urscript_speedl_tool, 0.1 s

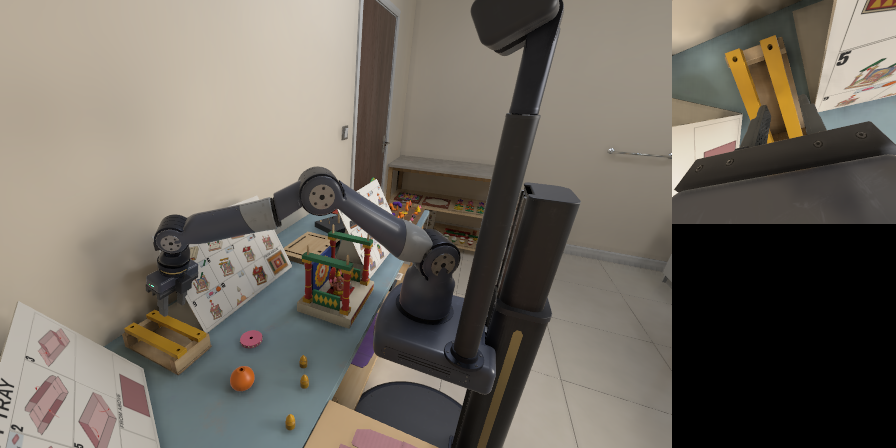R -405 519 662, -24 96 11, 43 0 90, 41. Base. Camera 632, 1 39 92, 100 -3 0

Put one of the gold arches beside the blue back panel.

speedl(in_tool([-0.028, 0.004, 0.093, 0.00, 0.00, 0.00]), a=5)
rq_move(160)
set_base([0.000, 0.000, 0.00])
